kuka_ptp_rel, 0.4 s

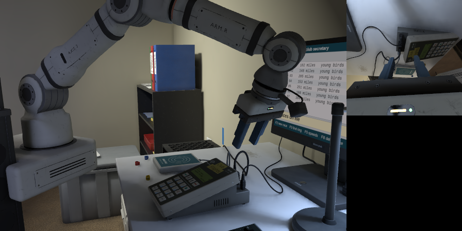R joints 86 51 64 14 87 -151, 151 -599 167, 21 38 -90, -88 48 0, 44. Torso joints 443. Camera -504 -784 351, 85 50 -18, 50 -87 -2

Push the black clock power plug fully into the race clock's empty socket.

PTP_REL {A1 0.06, A2 -0.45, A3 0.29, A4 -0.02, A5 0.16, A6 -0.02}
GRIP(44.7)
